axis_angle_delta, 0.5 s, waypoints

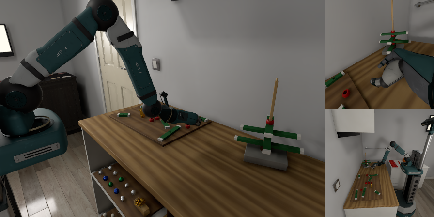R 654 -131 927, 68 36 -63, 48 -88 1, 24, tips 15 20 124, 15 74 126, 6 43 74. Base. Camera 26 -726 1322, 57 74 -35, 78 -62 -4

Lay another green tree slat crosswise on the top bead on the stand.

position: -3.8 11.5 -4.7; rotation: 0.23 -0.28 0.93 9.6; gripper: 2.4; thumb: 0.0 0.0 0.0; index: 0.0 0.0 0.0; middle: 0.0 0.0 -0.1
base: 0.0 0.0 0.0
